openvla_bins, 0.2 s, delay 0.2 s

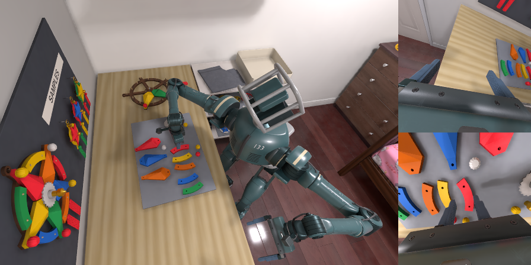R -122 62 1182, -3 59 81, -37 -76 54, 40. L 211 401 792, -79 44 43, -23 -86 46, 110. Base. Camera 1077, 5 -59 -81

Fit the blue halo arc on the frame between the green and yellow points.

141 157 107 128 126 125 93 128 128 128 128 128 128 255 128 128 128
